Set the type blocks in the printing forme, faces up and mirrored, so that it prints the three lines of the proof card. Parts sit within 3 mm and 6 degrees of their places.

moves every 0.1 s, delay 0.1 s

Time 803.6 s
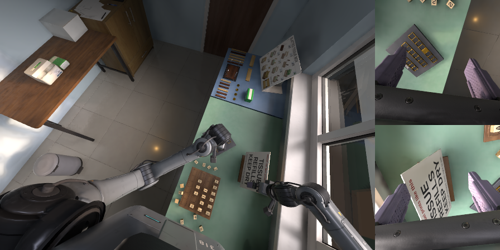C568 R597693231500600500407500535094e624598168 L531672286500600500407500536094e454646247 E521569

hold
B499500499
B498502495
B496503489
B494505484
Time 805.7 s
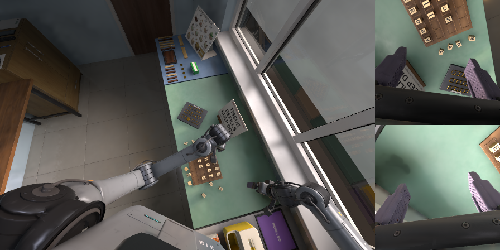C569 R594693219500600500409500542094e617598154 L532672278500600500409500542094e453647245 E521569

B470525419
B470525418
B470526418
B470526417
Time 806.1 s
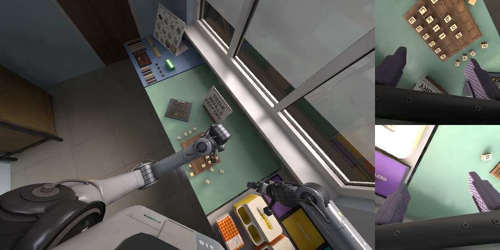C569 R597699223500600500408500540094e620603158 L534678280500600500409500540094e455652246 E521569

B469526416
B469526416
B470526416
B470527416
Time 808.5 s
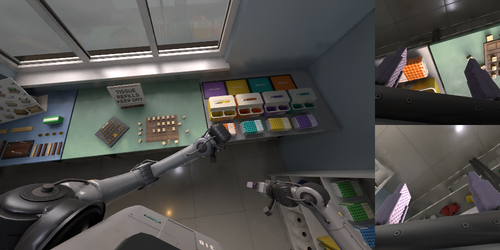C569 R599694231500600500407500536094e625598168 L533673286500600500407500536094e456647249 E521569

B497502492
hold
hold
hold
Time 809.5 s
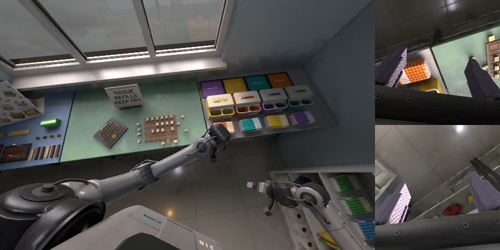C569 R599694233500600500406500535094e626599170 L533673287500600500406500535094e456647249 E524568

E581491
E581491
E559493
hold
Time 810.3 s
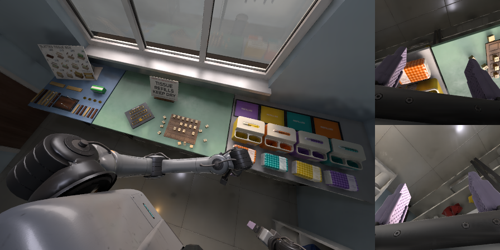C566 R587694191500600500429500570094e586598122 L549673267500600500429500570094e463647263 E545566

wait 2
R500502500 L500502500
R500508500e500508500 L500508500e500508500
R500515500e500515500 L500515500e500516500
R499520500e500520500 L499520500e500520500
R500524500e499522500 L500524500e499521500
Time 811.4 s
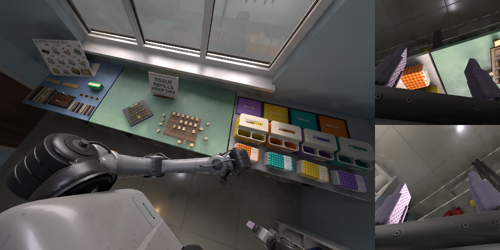C566 R587699193500600500429500570094e586603124 L549678269500600500429500571094e463651265 E545566

R500520500e500520500 L500520500e500520500
R500520500e500520500 L500520500e500520500
R500519500e500520500 L500519500e501520500
R500519500e500519500 L500519500e501520500
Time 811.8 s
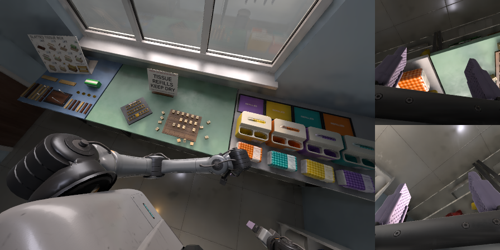C565 R583699193500600500430500571094e581604125 L546678270500600500430500571094e460652267 E545566

R500520500e500520500 L500519500e500520500
R500520500e500520500 L500520500e500520500
R500518500e501519500 L500518500e501520500
R500512500e501516499 L500513500e502519501
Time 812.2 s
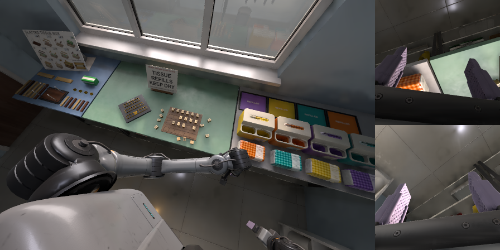C566 R585698191500600500429500570094e584602122 L547677267500600500429500570094e461650263 E545566

R500505500e501508500 L501506500
hold
R501501500 L500500500
hold
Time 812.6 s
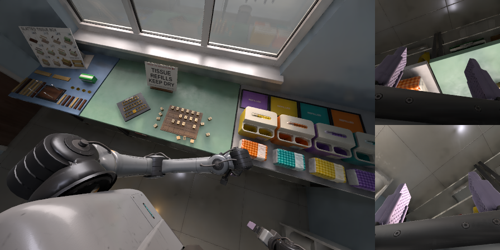C566 R584693189500600500430500571094e582598121 L547672266500600500430500571094e461647263 E545566

hold
L495501505500494500460
L488501511500486500460
L480503518500478500460
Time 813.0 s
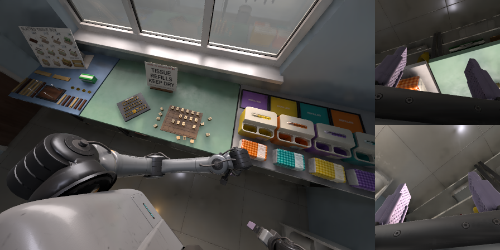C566 R584694189500600500430500571094e582598121 L545673268500600500425500566094e459648265 E545566

L475506523500471500500
L471508527500466500460
L469510529500463500466
L468512529500463500500
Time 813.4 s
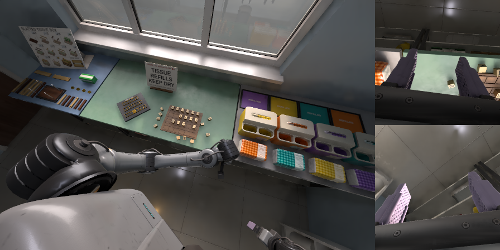C566 R584694189500600500430500571094e582598121 L533676278500600500403500525054e447650270 E545566

L468513529500463501500
L468514529500463501500
L468516529500463500500
L468517529500463500500
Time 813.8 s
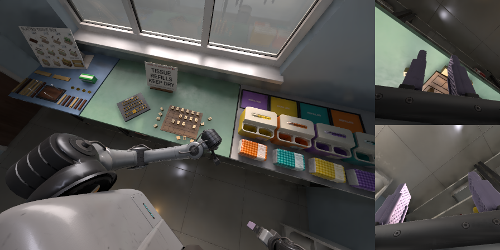C566 R584694189500600500430500571094e582598121 L517683293500600500408500461036e434650274 E545566

L468518529500463500500
L469519529501463500500
L469520529501463501500
L470520527500466501500
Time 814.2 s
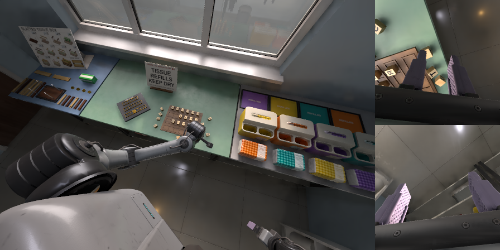C566 R584694189500600500430500571094e582598121 L505690304500600500439500421036e425650273 E545566

L473519525500469500500
L478517519500474500500
L484515514501481500500
L491511509501490500500
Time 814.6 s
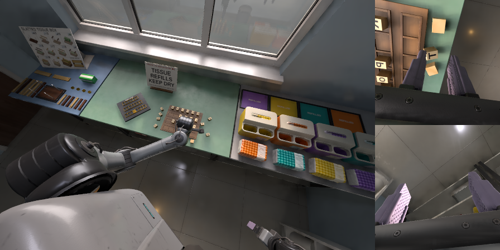C566 R584694189500600500430500571094e582598121 L494698314500600499479499402036e423650268 E545566

L497508504500496500500
L499504501500498501500
hold
L500500500
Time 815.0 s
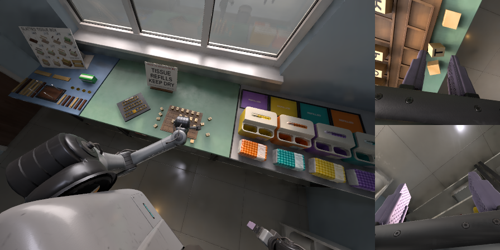C566 R584694189500600500430500571094e582598121 L492701316500600500486500401036e424651268 E545566

hold
L501501500502500500500
L500505500511499499500
L498510499520497498500
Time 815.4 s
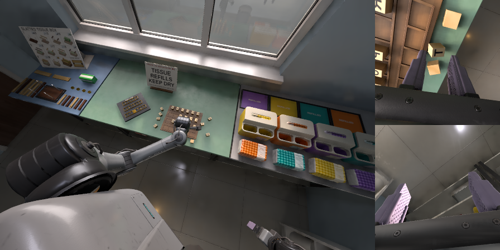C566 R584694189500600500430500571094e582598121 L492701316500600503486503401036e421650267 E545566

L496512497524496497500
L497511498523497497500
L499510502515498498500
L500510504
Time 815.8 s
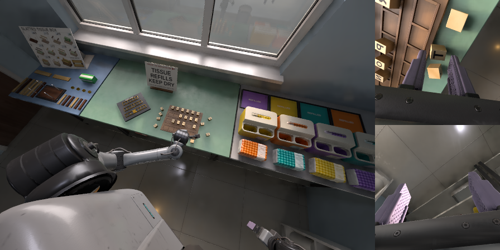C566 R584694189500600500430500571094e582598121 L491707316503593537492537408036e412648270 E545566

L501509502
L500507501500500500464
hold
hold
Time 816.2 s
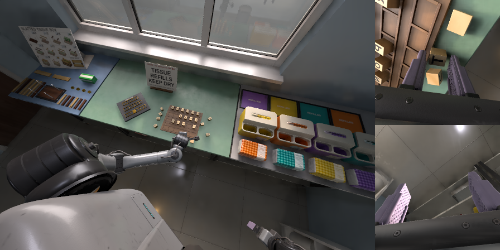C566 R584694189500600500430500571094e582598121 L491710317503593538492538408036e413649266 E545566

L500500500
hold
hold
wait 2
L500489500
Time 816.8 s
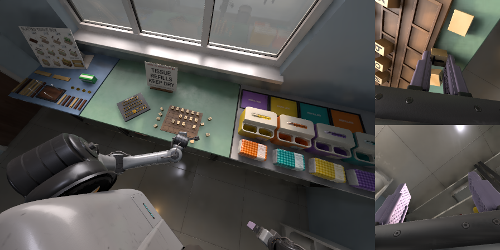C566 R584694189500600500430500571094e582598121 L491710317503592538492538408023e413649265 E545566

L500478500
L500476502e494489545
L499481502499500500500e492488540
L492486507498499500500e490493515
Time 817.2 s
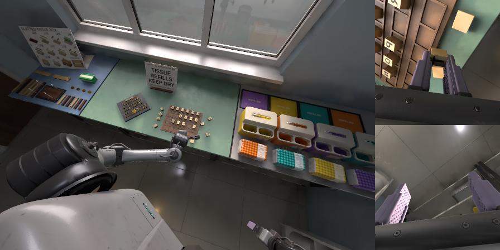C566 R584694189500600500430500571094e582598121 L491701317504592538492538408023e410645282 E545566

L484490513497497499500
L476495521497496498500
L469499528497494498500
L461500534496493499500
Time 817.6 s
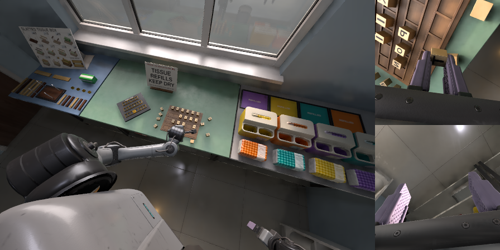C566 R584694189500600500430500571094e582598121 L483698324504594534497534406023e409648265 E545566

L456500540496492499500
L454500541496491498500
L454500540496491498500
L454500540496492499500
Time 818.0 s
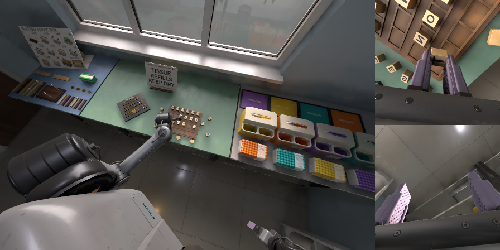C566 R584694189500600500430500571094e582598121 L464698341503596527510526404023e424651251 E545566

L455500541495492499500
L455499542495492499500
L456499542495491499500
L455499540495491499500
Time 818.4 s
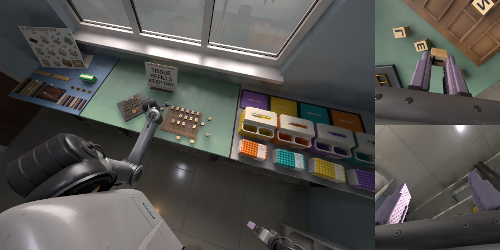C566 R584694189500600500430500571094e582598121 L443698359502598519523518404023e433651265 E545566

L455499540495492499500
L455499540496492500500
L455499540496491500500
L455499539495491500500
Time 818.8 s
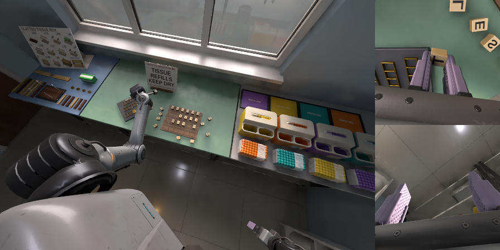C566 R584694189500600500430500571094e582598121 L424698377501599511535510407023e433646287 E545566

L455499540495491500500
L457498538496492500500
L460499535496493501500
L467501528497494501500
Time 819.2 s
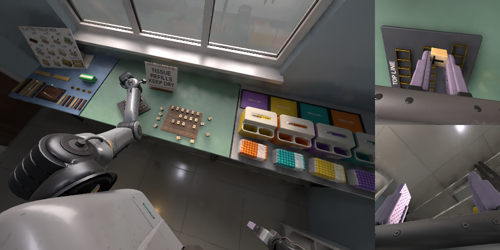C566 R584694189500600500430500571094e582598121 L404698394501600503547503412023e427632311 E545566

L475501521498495501500
L485503512499497501500
L493505506
hold
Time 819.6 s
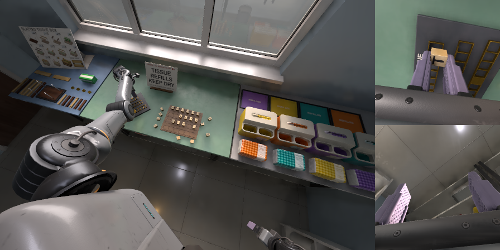C566 R584694189500600500430500571094e582598121 L395699402500600500552500415023e422621321 E545566

L500502500
L500501500
hold
hold
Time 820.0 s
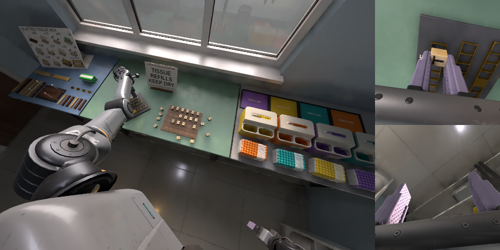C566 R584694189500600500430500571094e582598121 L395700402500600500552500415023e422621321 E545566

L500502499
L499505498500499500500
L499510498
L499514500
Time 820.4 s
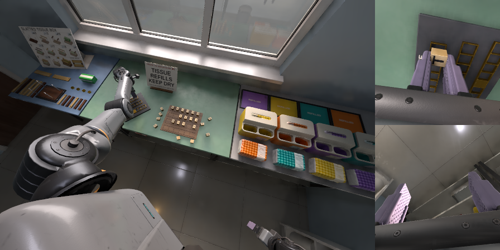C566 R584694189500600500430500571094e582598121 L395702402500600500553500415023e422621321 E545566

L500514500
L500511500
L500507500
hold
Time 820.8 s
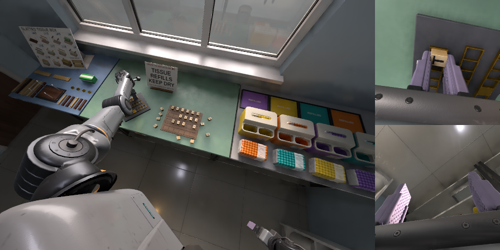C566 R584694189500600500430500571094e582598121 L394707402500600500553500415023e421618323 E545566

hold
L500500500500500500513
hold
hold
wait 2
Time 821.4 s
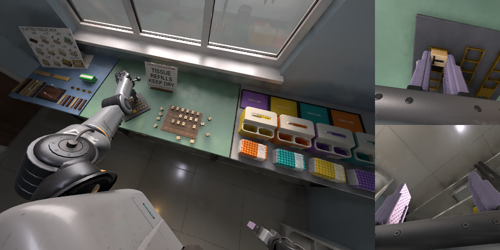C566 R584694189500600500430500571094e582598121 L394707402500600500553500415035e421618323 E545566

hold
hold
L500492500
L500482500e504512491
L508482497500502500500e507517487
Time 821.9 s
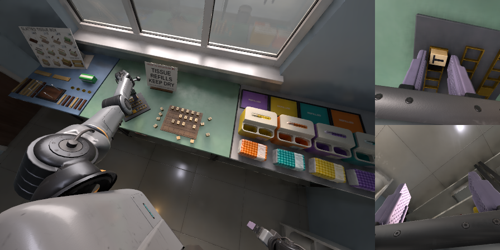C566 R584694189500600500430500571094e582598121 L394705402500600501553501415036e422621321 E545566

L517488492499505500500e511521483
L530495486499508500500e515526477
L541499480500511500500
L549501477500513500500
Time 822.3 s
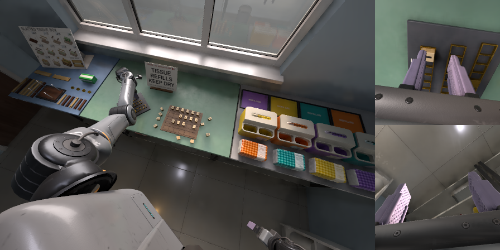C566 R584694189500600500430500571094e582598121 L404699397500600500545501411036e428632311 E545566

L553502475499514499500
L554501475499514499500
L555501475500514500500
L555501474500514500500
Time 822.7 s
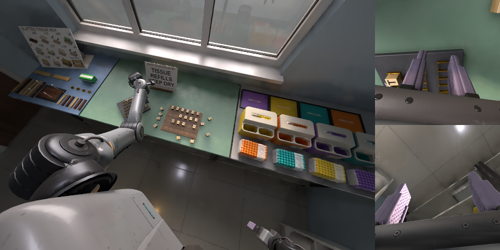C566 R584694189500600500430500571094e582598121 L430700385500600501523501403036e434642297 E545566

L554501474499515500500
L553501476499515500500
L553500476500514499500
L553500475500514499500
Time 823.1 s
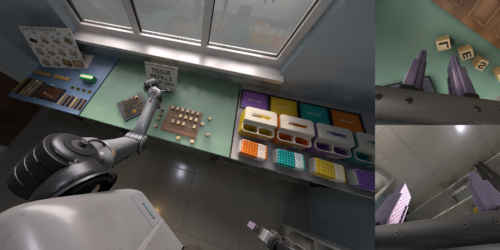C566 R584694189500600500430500571094e582598121 L451700375500600500503500400036e437646287 E545566

L553501474499514500500
L551500477499513500500
L547500479500513499500
L538501483500510499500
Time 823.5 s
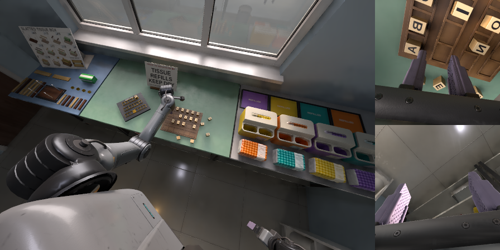C566 R584694189500600500430500571094e582598121 L474700364500600500482500402036e441647283 E545566

L528503486500507500500
L517504492500505500500
L508505497
hold
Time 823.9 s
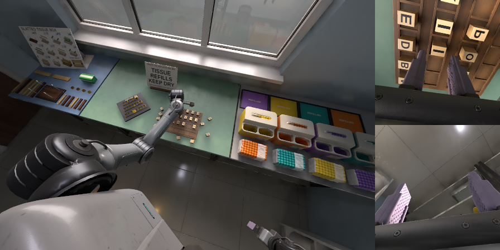C566 R584694189500600500430500571094e582598121 L484701359500600500472500404036e444647281 E545566

L500501500
hold
hold
L499509500
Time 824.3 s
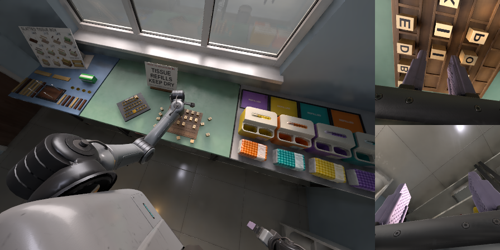C566 R584694189500600500430500571094e582598121 L485702359500600500472500404036e444647281 E545566

L499516500
L500515500
L500510500
L499505500
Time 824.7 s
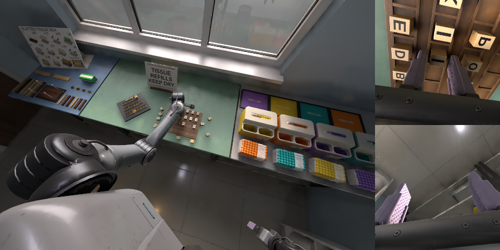C566 R584694189500600500430500571094e582598121 L485708359500600500472500404036e446647280 E545566

hold
hold
L500500500500500500464
hold
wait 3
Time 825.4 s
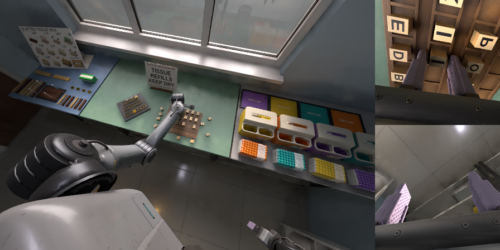C566 R584694189500600500430500571094e582598121 L484708359500600500472500404030e446648280 E545566

hold
hold
hold
L500488500
L499477501
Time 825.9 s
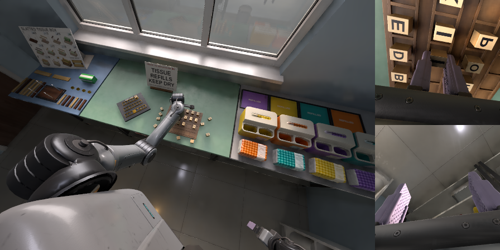C566 R584694189500600500430500571094e582598121 L484706359500600500472500404023e446648280 E545566

L490477505500498500500
L480483509499495500500
L467491513499492500500
L457497518500489500500
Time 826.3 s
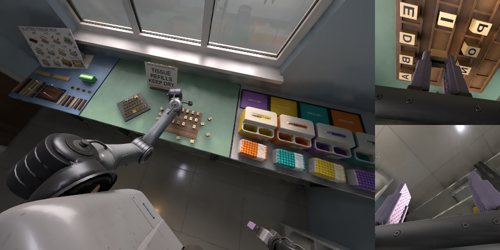C566 R584694189500600500430500571094e582598121 L478699362500600500477500403023e440647283 E545566

L449500521500487500500
L445500523500486500500
L444500524500486501500
L444500523500486501500
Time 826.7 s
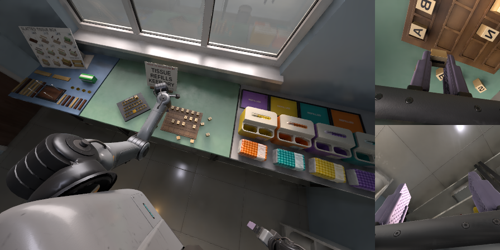C566 R584694189500600500430500571094e582598121 L452699373500600499500499400023e436646287 E545566

L445500523501485500500
L445499524501485500500
L445500523500486501500
L444499524500486501500
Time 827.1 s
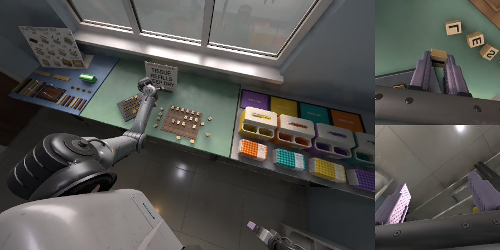C566 R584694189500600500430500571094e582598121 L428699383501600500522500403023e433642296 E545566

L444499523500486501500
L445499523500486501500
L448500522501487501500e484479527
L453500520501488500500
